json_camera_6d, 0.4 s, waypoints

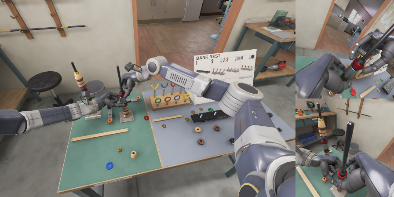R -122 -28 669, -41 81 42, -56 -59 59, 20, tips 15 23 124, 15 71 126, 6 43 73, -10 40 65, -22 40 58. L -131 18 712, 93 23 29, 4 71 -71, 14, tips 16 -26 124, 16 -65 125, 6 -45 63, -10 -42 56, -22 -42 51. Base. Head -12 45. Camera 646, 0 -70 -71
{"right": {"position": [-0.122, -0.028, 0.669], "rotation": [-0.725, -0.007, -0.689, -0.555, -0.587, 0.589], "gripper": 0.020, "thumb": [0.015, 0.023, 0.124], "index": [0.015, 0.071, 0.126], "middle": [0.006, 0.043, 0.073], "ring": [-0.010, 0.040, 0.065], "little": [-0.022, 0.040, 0.058]}, "left": {"position": [-0.131, 0.018, 0.712], "rotation": [0.373, -0.667, -0.645, 0.044, 0.707, -0.706], "gripper": 0.014, "thumb": [0.016, -0.026, 0.124], "index": [0.016, -0.065, 0.125], "middle": [0.006, -0.045, 0.063], "ring": [-0.010, -0.042, 0.056], "little": [-0.022, -0.042, 0.051]}, "base": [0.000, 0.000, 0.000], "head": [-0.208, 0.787]}

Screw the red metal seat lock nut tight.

{"right": {"position": [-0.123, -0.029, 0.669], "rotation": [-0.407, 0.193, -0.893, -0.884, -0.330, 0.332], "gripper": 0.020, "thumb": [0.015, 0.023, 0.124], "index": [0.015, 0.071, 0.126], "middle": [0.006, 0.044, 0.074], "ring": [-0.010, 0.040, 0.065], "little": [-0.021, 0.039, 0.059]}, "left": {"position": [-0.131, 0.018, 0.711], "rotation": [0.372, -0.667, -0.645, 0.044, 0.707, -0.706], "gripper": 0.000, "thumb": [0.016, -0.041, 0.121], "index": [0.018, -0.049, 0.121], "middle": [0.006, -0.045, 0.063], "ring": [-0.011, -0.042, 0.056], "little": [-0.022, -0.042, 0.050]}, "base": [0.000, 0.000, 0.000], "head": [-0.208, 0.787]}
